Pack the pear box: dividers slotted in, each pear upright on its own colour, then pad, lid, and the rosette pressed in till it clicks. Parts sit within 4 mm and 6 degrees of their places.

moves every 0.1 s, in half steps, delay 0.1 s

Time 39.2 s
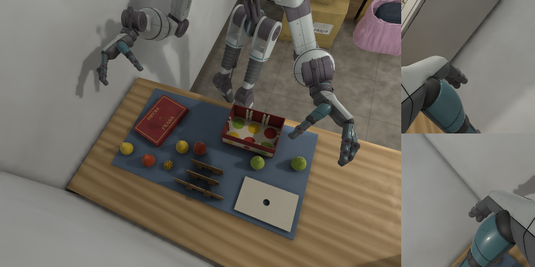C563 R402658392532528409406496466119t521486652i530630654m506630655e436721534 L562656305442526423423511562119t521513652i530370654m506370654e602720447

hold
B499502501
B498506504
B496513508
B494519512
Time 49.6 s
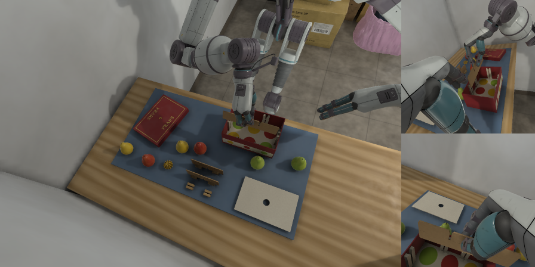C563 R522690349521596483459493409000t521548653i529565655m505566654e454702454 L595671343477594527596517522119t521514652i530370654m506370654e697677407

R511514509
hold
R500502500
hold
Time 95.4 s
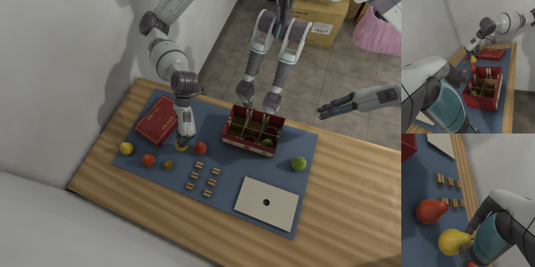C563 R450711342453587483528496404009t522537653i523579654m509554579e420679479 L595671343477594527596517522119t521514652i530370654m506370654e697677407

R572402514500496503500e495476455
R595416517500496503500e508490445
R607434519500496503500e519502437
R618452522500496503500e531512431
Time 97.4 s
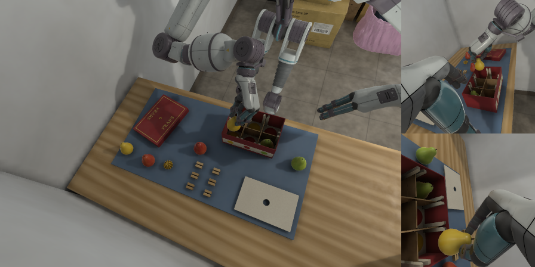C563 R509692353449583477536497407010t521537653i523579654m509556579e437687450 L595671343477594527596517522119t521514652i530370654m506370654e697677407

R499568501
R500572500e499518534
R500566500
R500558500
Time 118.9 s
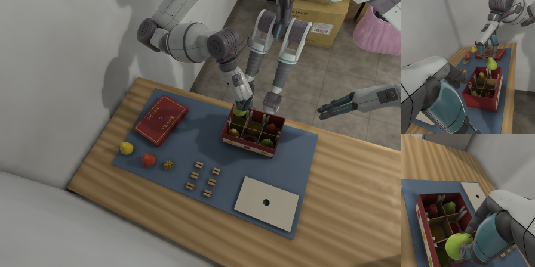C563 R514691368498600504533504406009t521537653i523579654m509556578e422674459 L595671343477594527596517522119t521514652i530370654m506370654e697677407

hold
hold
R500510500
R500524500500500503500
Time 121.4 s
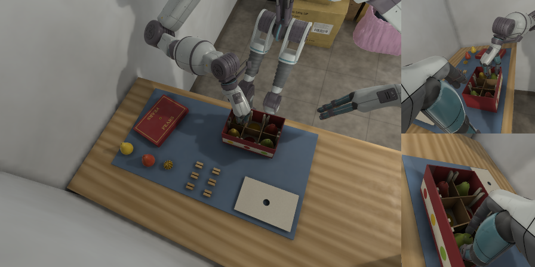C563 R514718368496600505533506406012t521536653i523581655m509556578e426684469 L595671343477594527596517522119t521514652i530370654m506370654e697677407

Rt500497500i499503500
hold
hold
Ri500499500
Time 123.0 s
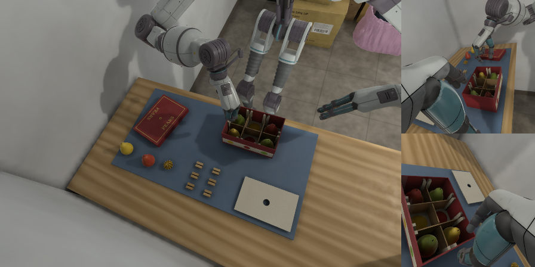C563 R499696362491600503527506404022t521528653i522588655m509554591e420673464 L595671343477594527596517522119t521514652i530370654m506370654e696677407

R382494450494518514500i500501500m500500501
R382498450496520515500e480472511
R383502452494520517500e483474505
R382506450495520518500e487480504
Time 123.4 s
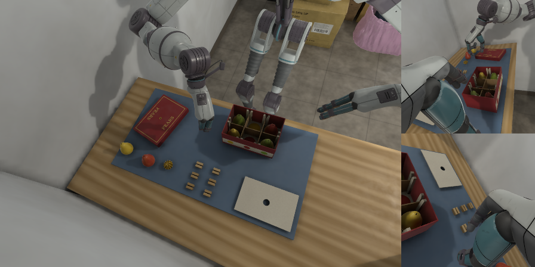C563 R474696352482598502514505401025t521527653i522589655m508554592e415667467 L595671343477594527596517522119t521514652i530370654m506370654e696677407

R383510452494520517500e493486501
R385510450493520518500e494488497
R383516452493520518500e496492496
R383518452494518517500e500494492
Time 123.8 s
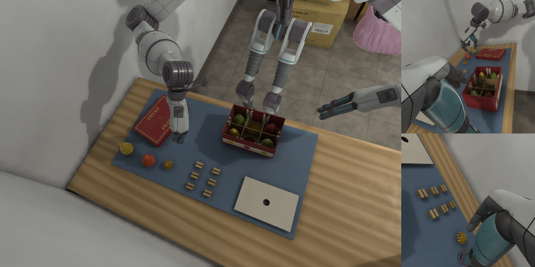C563 R449697342471596502499502400025t521527653i522589655m508554593e413663467 L595671343477594527596517522119t521514652i530370654m506370654e697677407

R383520452496518515500e502494490
R386526452494516514500e503498486
R396534456496514513500e504502487
R409534463497510511500
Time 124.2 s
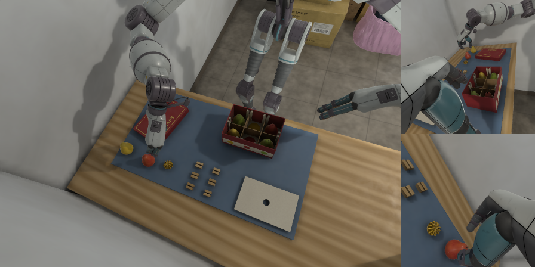C563 R428701333464593504488499401025t521527653i522589655m508554593e413662465 L595671343477594527596517522119t521514652i530370654m506370654e697677407

R435530474497506508500
R463528485
R487518496497500503500
R499506499
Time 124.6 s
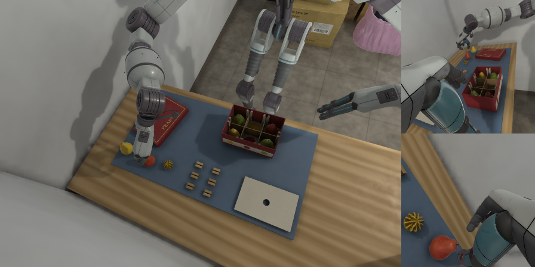C563 R413708327459591505483497402025t521526653i522589655m508554593e414663463 L595671343477594527596517522119t521514652i530370654m506370654e697677407

hold
hold
hold
hold
R499514501
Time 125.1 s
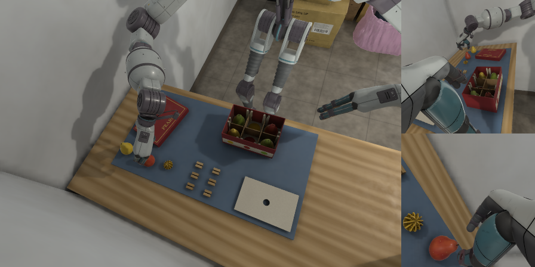C563 R413708327458591504483496402025t521526653i522589655m508554593e414663463 L595671343477594527596517522119t521514652i530370654m506370654e697677407

R496530501
R491548503
R490554501
R490544501
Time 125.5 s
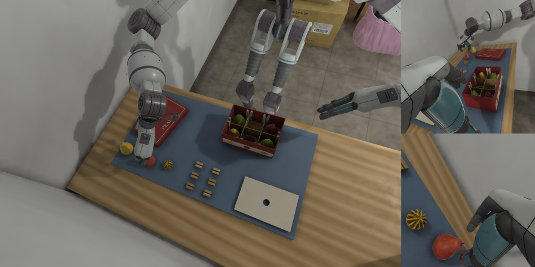C563 R412713328458591504483497402025t521526653i522589655m508554593e415665464 L595671343477594527596517522119t521514652i530370654m506370654e697677407

R494528500e501506501
R497512500e499498501
hold
hold
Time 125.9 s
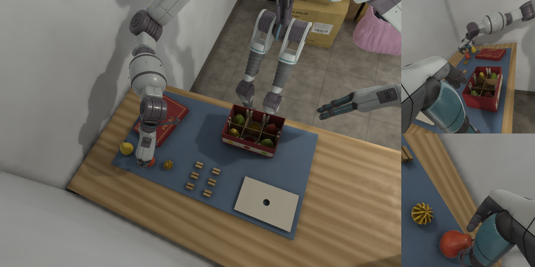C563 R411720328458591504483497402025t521526653i522589655m508554593e416667464 L595671343477594527596517522119t521514652i530370654m506370654e697677407

Rt501503500i500498500
Rt500506500i500495500
R500500500
Rt500505500i500495500
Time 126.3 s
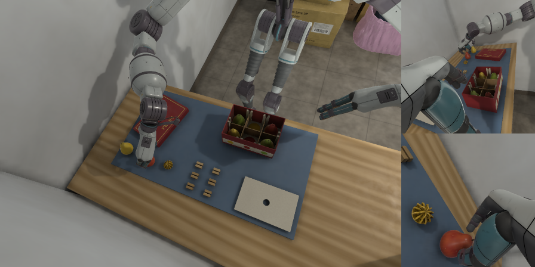C563 R411720328458591504483496402023t521528653i522589655m508554593e416667464 L595671343477594527596517522119t521514652i530370654m506370654e697677407

Rt500505500i500495500
Rt500505500i500495500
Rt500499500i501495500
Rt500501500i500499500
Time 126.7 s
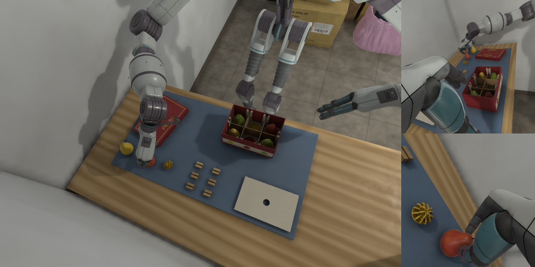C563 R411720328458591504483496402013t521535654i523582655m508554593e416667464 L595671343477594527596517522119t521514652i530370654m506370654e697677407

Rt501507498i501495498m500500499
Rt501513497i501490497m500499496
Rt502516496i502487497
Rt501514496i502487497m500500496
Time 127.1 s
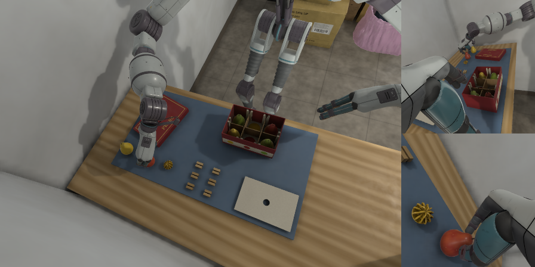C563 R411720328458591504483496402012t521535653i523580655m508554592e416667464 L595671343477594527596517522119t521514652i530370654m506370654e697677407

Rm500500496
Ri502487496m500500496
Rt501513497m500500496
Rm500500496
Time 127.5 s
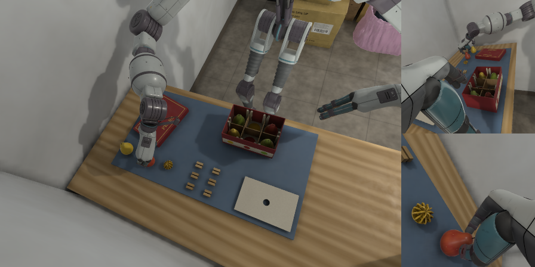C563 R411720328458591504483496402009t521537653i523580655m509554587e416667464 L595671343477594527596517522119t521514652i530370654m506370654e697677407

R500496500
R500488500m500500496
R500474500
R504462501
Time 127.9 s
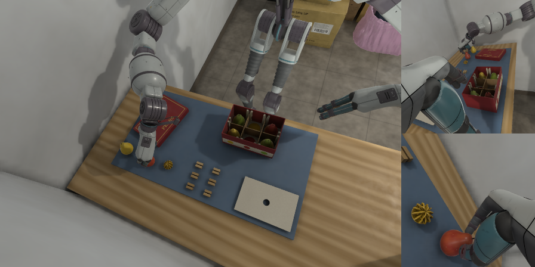C563 R411720328458591504483496402009t521537653i523579654m509554582e416667464 L595671343477594527596517522119t521514652i530370654m506370654e697677407

R524446505500498500500m500502498
R549436508500494500500
R578432511500488500500
R599440516500484500500e493486498
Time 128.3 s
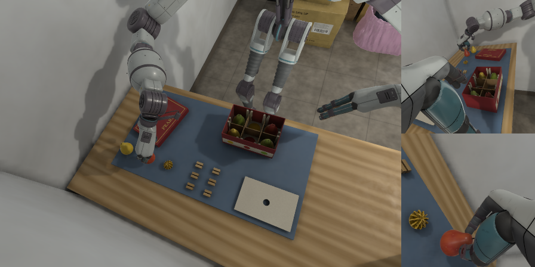C563 R415709328458591503485496401010t521537653i523579654m509556579e414664464 L595671343477594527596517522119t521514652i530370654m506370654e697677407

R610450519500482500500e496488496
R614456520500480500500e499494493
R617460520501478499500e503498489
R619464519501478499500e506500483
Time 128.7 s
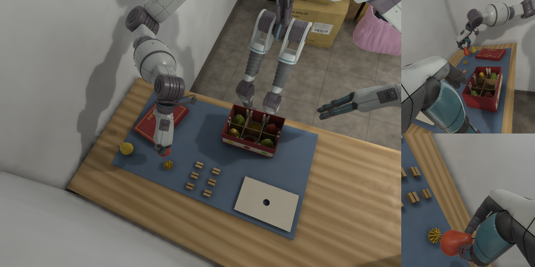C563 R437698332458591497498495400010t521537653i523579654m509556578e413662464 L595671343477594527596517522119t521514652i530370654m506370654e697677407

R619466519500476500500e507500479
R620472520500474500500e510502476
R620474520501474499500e512504472
R620472520500476497500e516504465
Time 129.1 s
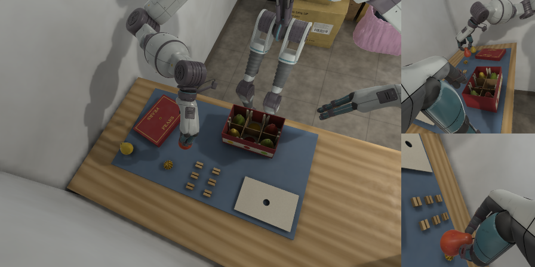C563 R461691336459590489515495401010t521537653i523579654m509556578e415663460 L595671343477594527596517522119t521514652i530370654m506370654e697677407

R623480520500476497500e520508461
R620482520500476500500e523508458
R621484519500476500500e529508452
R621488519500478500500e535512450
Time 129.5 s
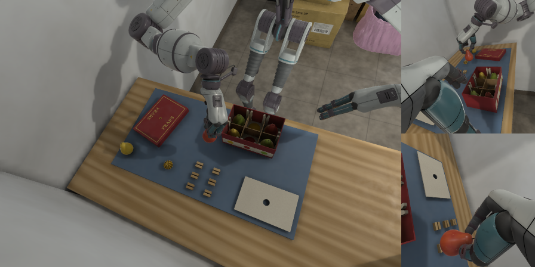C563 R486686340462591482532494405010t521537653i523579654m509556578e419664453 L595671343477594527596517522119t521514652i530370654m506370654e697677407

R621494519500480500500e540516447
R619502519500482500500e543520447
R607516519501486499500e545524454
R590526516500488497500t502514497e542528465
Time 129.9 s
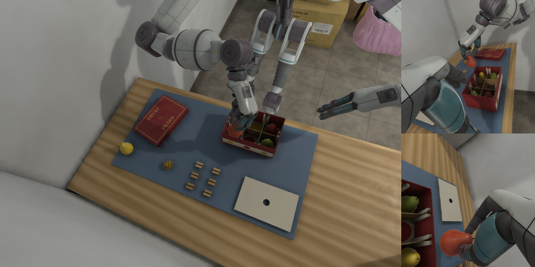C563 R511685343464590476545494411010t521537653i523579654m509556578e427667442 L595671343477594527596517522119t521514652i530370654m506370654e697677407

R559528509499492499500e527524485
R528528506
R507516502500498500500
hold
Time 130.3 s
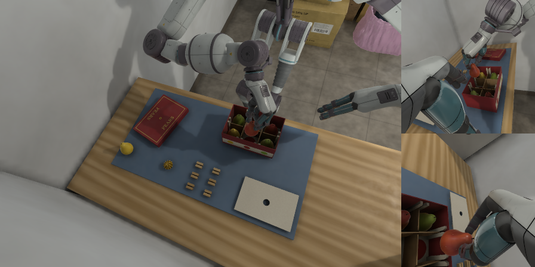C563 R525690345466590474550494414010t522537653i523579654m509556578e433672437 L595671343477594527596517522119t521514652i530370654m506370654e697677407

hold
hold
R499510501
R497522503499500501500
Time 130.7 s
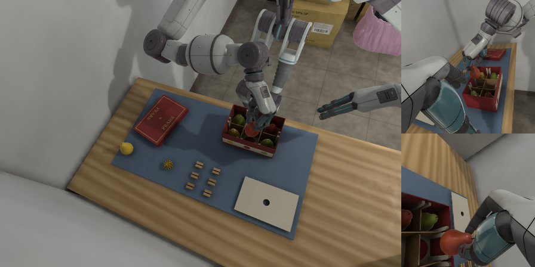C563 R525692345466590474551494414010t522537653i523579654m509556578e433672438 L595671343477594527596517522119t521514652i530370654m506370654e697677407

R496542501497498503500
R496558501
R499568501
R500570500e505528526
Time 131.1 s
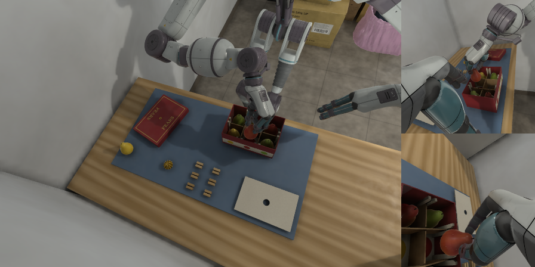C563 R524699346466590472552493415010t522537653i523579654m509556578e433676441 L595671343477594527596517522119t521514652i530370654m506370654e697677407

R501564499e505522523
R500556500e504520521
R501542501e505516517
R499532501e503512511
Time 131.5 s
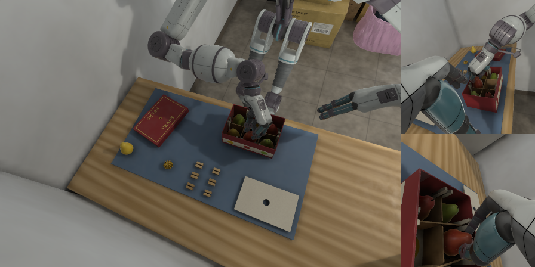C563 R524712346465590472552494415010t522537653i523579654m509556578e435681446 L595671343477594527596517522119t521514652i530370654m506370654e697677407

R500516500
hold
hold
hold
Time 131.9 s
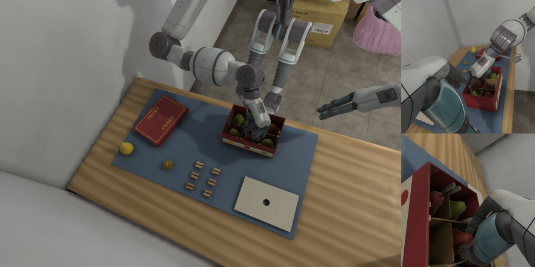C563 R524717346466590472552493415010t522537653i523579654m509556578e435683448 L595671343477594527596517522119t521514652i530370654m506370654e697677407

R500504500
R499508501
R499508501
R500506500t501510497i501491498
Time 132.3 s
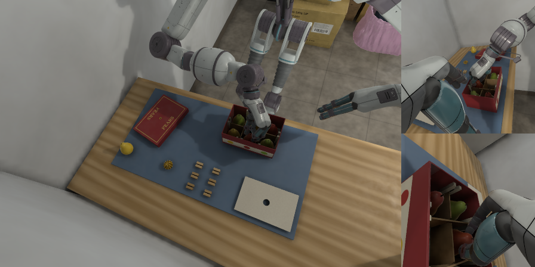C563 R524718346466590472552493415010t522537653i523579654m509556578e435683448 L595671343477594527596517522119t521514652i530370654m506370654e697677407

Rt500503499i500497499
Rt500499500i500501500
hold
Rt500499500
